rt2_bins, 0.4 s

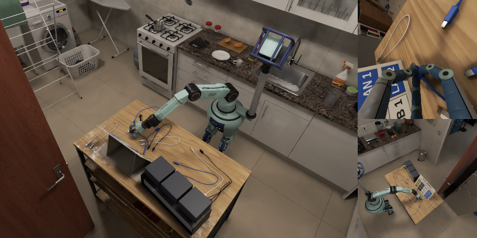R 655 -430 49, 32 -64 -70, -30 63 -71, 9, tips 0 -10 144, 13 5 145, -13 4 145. Base. Camera 1499 601 1574, -57 -40 -72, -62 78 6

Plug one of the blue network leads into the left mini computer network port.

0 129 128 159 124 122 128 255 128 130 126 125 126 125 131 126 126 128 128 128
